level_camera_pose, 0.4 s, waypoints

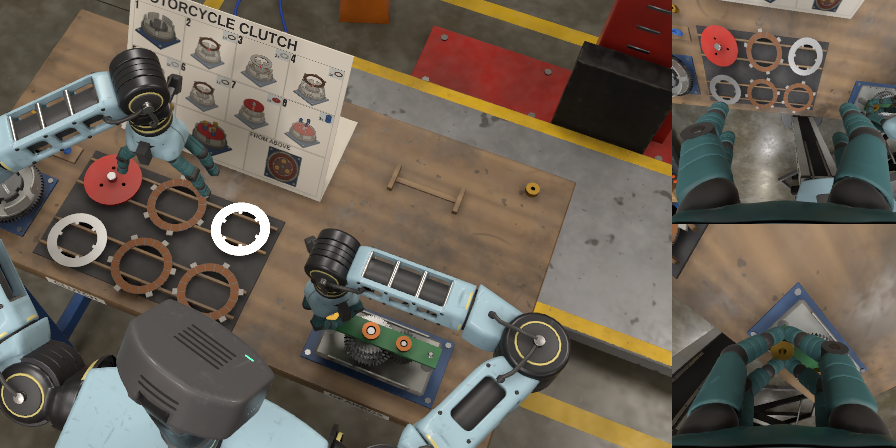R 10 1373 514, 0 100 0, 91 0 42, 0, tips 19 -5 131, 19 6 131, -19 6 130, -19 -6 130. L -241 1158 665, 0 100 0, 96 0 -29, 112, tips 19 66 131, 19 -66 131, -19 -66 131, -19 66 131. Base. Camera 1466, 1 90 44, 100 -1 0
R503843379500600500591500542000t500500500i500500500m500500500r500500500 L440790416500600500596500471112t500500500i500500500m500500500r500500500 B500500500

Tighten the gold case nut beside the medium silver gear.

R502843379500600500583500444000t500508497i500487493m500490495r500510495
